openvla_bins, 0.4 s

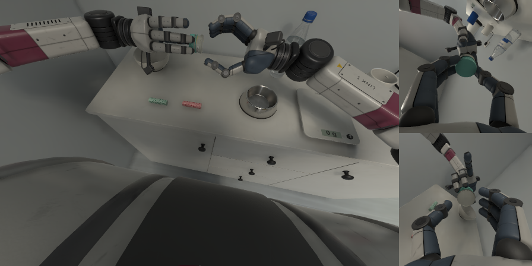R 35 -218 338, -98 -18 5, 16 -94 -31, 52, tips 0 -36 145, 23 33 146, 0 34 147, -23 34 146. L -24 -237 338, 98 18 -9, 17 -52 84, 30, tips 0 25 145, 23 -18 146, 0 -23 146, -23 -76 146. Camera 405, 0 -46 -89

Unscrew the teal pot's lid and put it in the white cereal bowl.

121 126 129 175 138 123 92 128 129 128 128 129 128 128 128 128 128 128 128 129 128 130 81 119 133 30 128 128 128 128 128 128 128 128 128 128 128 128
